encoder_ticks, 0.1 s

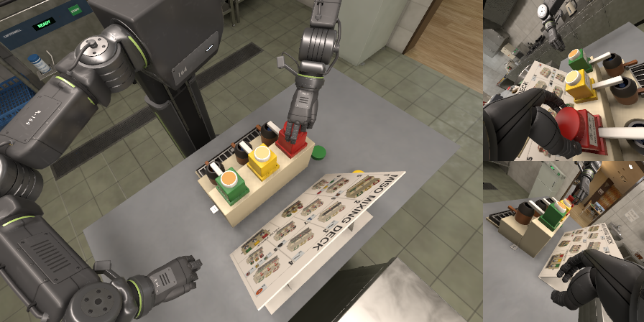R joints 81 83 -89 82 127 -72 -79, 448 -449 201, 0 0 -100, 34 94 0, 22, tips 13 22 104, 20 57 105, 6 56 105, -9 34 55, -18 33 50. L joints 119 25 -127 110 109 -24 0, 460 -12 241, 0 2 -100, -31 95 1, 56, tips 12 -4 105, 20 -73 105, 5 -73 105, -8 -34 50, -18 -34 45. Torso joints 750. Base. Camera 607 -357 750, -35 33 -88, 80 60 -10
2968,2992,1035,2982,3492,1230,1144,22,13,22,104,20,57,105,6,56,105,-9,34,55,-18,33,50,3403,2332,604,3302,3287,1771,2045,56,12,-4,105,20,-73,105,5,-73,105,-8,-34,50,-18,-34,45,750,0,0,2048

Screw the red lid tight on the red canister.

2969,2992,1036,2984,3491,1231,1146,22,13,22,104,20,57,105,6,56,105,-9,34,55,-18,33,49,3560,2206,431,3365,2985,1932,2612,55,12,-5,105,20,-73,105,5,-74,105,-8,-34,52,-18,-33,47,750,0,0,2048
